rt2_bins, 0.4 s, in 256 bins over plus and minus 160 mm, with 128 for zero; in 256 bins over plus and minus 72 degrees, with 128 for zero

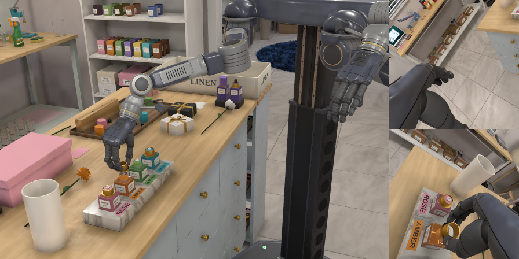R 690 -101 133, 2 1 -100, 98 20 2, 22, tips 15 27 124, 24 64 126, 7 66 125, -10 43 56, -22 42 51. L 356 401 349, 0 0 -100, -100 0 0, 96, tips 15 12 123, 21 -106 124, 4 -106 125, -13 -107 122, -28 -104 102. Base. Camera 1259 902 737, -59 -70 -40, -75 66 -3

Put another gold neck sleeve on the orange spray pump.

0 127 129 119 129 128 129 235 128 128 128 128 128 128 128 128 128 128 128 128 128 128 128 128 128 128 128 128 128 0 128 128 128 128 128 128 128 128 128 128 128 128 128 128 128 128 128 128
